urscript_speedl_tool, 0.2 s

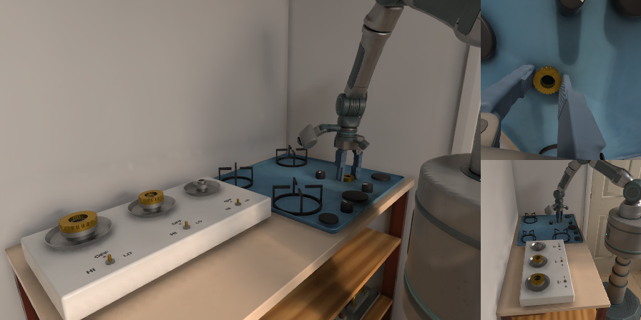R 340 371 1013, -6 100 -1, -96 -6 -27, 44. Base. Camera 387, -1 28 96, 100 3 0

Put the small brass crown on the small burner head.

speedl(in_tool([0.002, 0.022, -0.049, -0.03, -0.02, 0.04]), a=5)
rq_move(146)
set_base([0.000, 0.000, 0.00])
